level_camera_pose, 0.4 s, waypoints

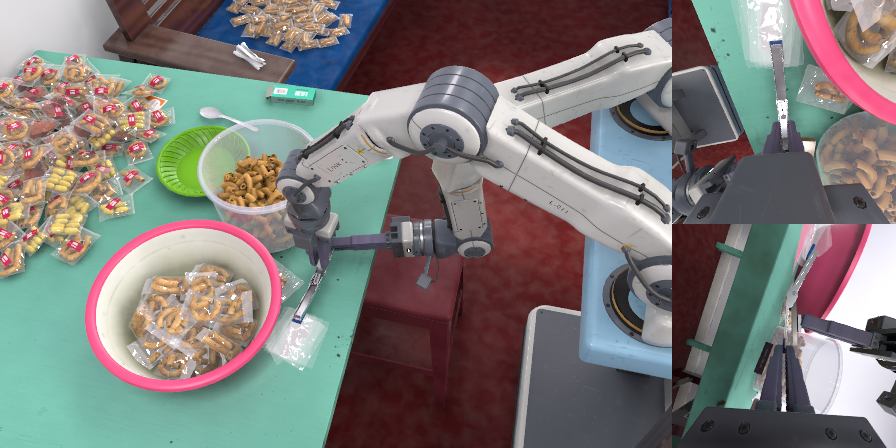R -47 1040 737, -99 10 3, -11 -96 -25, 4. L -80 1021 690, 4 100 6, -93 1 37, 9. Camera 1825, -4 80 60, 100 5 0
R488760434401510503489404475004 L480755422504600506407501537009

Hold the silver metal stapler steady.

R488760434401510503489404475000 L480756423503600505407501537006
